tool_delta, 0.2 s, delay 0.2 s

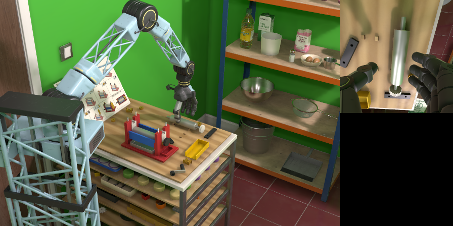R 69 1258 2107, 0 100 1, 53 -1 85, 71, tips 0 -54 176, 30 42 178, 0 40 178, -30 41 178. Base. Camera 1347, 0 51 86, 100 0 0

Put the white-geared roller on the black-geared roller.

R496507511498499504487t500508500i500495500m500497500r500497500 B500500500
